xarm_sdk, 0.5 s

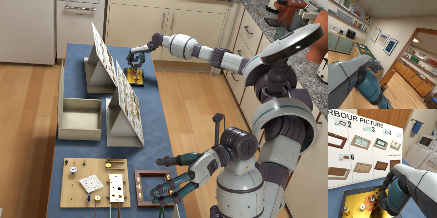R 684 -843 70, 12 27 -95, 91 -41 0, 0, tips 25 45 133, 28 70 136, 9 55 81. L 470 636 610, 90 3 -44, -2 -99 -11, 119, tips 21 14 152, 30 -130 154, 6 -130 154. Base. Camera 520 1418 1396, -3 -81 -58, -99 -7 15
right.set_servo_cartesian([683.9, -843.2, 69.8, 179.9, -17.5, 65.9])
right.set_gripper_position(0)
right.move_thumb(24.6, 45.4, 133.3)
right.move_index(27.7, 69.7, 135.8)
right.move_middle(8.9, 55.5, 81.3)
left.set_servo_cartesian([469.6, 635.7, 609.5, -165.6, -63.1, -14.0])
left.set_gripper_position(850)
left.move_thumb(21.4, 13.5, 151.9)
left.move_index(29.9, -129.6, 153.6)
left.move_middle(5.7, -130.1, 154.5)
base.move(0.0, 0.0, 0.0)

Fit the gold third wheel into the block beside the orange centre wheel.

right.set_servo_cartesian([683.7, -843.2, 64.8, 179.9, -17.5, 65.9])
right.move_thumb(24.7, 48.4, 131.4)
right.move_index(27.7, 66.7, 133.8)
right.move_middle(8.9, 55.5, 80.6)
left.set_servo_cartesian([469.7, 635.7, 609.5, -165.6, -63.1, -14.0])
